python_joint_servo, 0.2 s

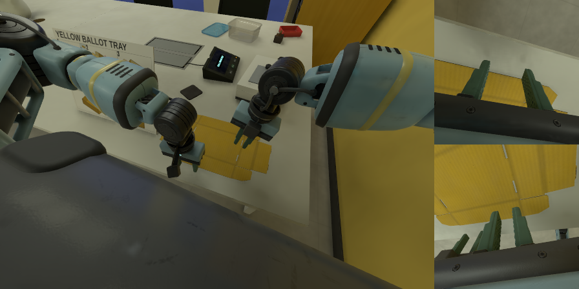R joints 131 10 -103 94 -72 67 80, 451 55 858, -12 20 -97, -2 -98 -20, 18. L joints 129 48 -115 136 84 -75 94, 339 195 789, -8 3 -100, -11 99 4, 49. Torso joints 343. Camera 199 27 1230, 49 21 -85, 40 -92 0
right.servo_j([2.281, 0.173, -1.804, 1.639, -1.265, 1.177, 1.392])
right.gripper.move(0.018)
left.servo_j([2.249, 0.832, -2.011, 2.367, 1.464, -1.301, 1.635])
left.gripper.move(0.049)
torso.move(0.343)

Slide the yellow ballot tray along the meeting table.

right.servo_j([2.258, 0.117, -1.836, 1.556, -1.234, 1.129, 1.752])
right.gripper.move(0.011)
